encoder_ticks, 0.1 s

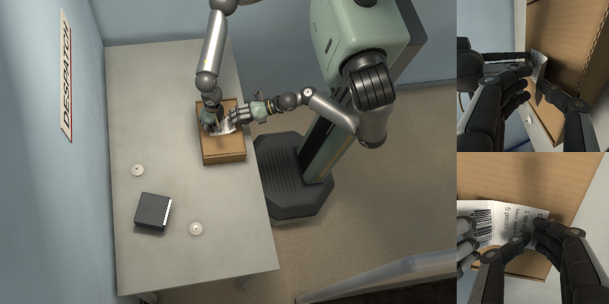R joints 70 6 -105 76 -71 -13 145, 455 1 878, -5 -2 -100, 96 26 -5, 3, tips 0 -11 145, 23 9 146, 0 9 147, -23 10 147. L joints -26 3 -53 100 53 -7 -5, 373 3 902, 89 -1 -45, -45 1 -89, 14, tips 0 17 145, 23 -9 145, 0 -15 147, -23 -9 146. Torso joints 907. Base. Camera 614 762 2304, -13 -40 -91, -98 16 7
2842,2115,852,2913,1244,1896,3702,3,0,-11,145,23,9,146,0,9,147,-23,10,147,1750,2086,1449,3190,2646,1972,1988,14,0,17,145,23,-9,145,0,-15,147,-23,-9,146,907,0,0,2048

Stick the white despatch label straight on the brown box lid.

2837,2114,849,2905,1249,1899,3697,8,0,-11,144,23,15,148,0,14,148,-23,14,149,1750,2085,1449,3191,2645,1971,1988,26,0,27,144,23,-16,146,0,-17,147,-23,-16,146,907,0,0,2048
